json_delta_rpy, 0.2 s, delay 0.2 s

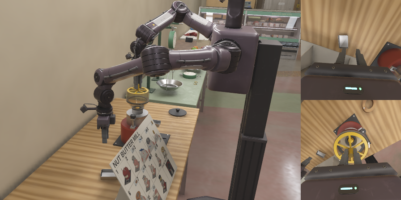R 494 -1 321, 0 0 -100, -50 -86 0, 14. L 542 319 173, 0 0 -100, 25 -97 0, 30. Base. Camera 98 1282 780, 23 -90 -37, -97 -26 3

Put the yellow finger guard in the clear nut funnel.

{"right": {"position": {"x": -0.1, "y": -0.4, "z": -15.3}, "grip": 0.00}}
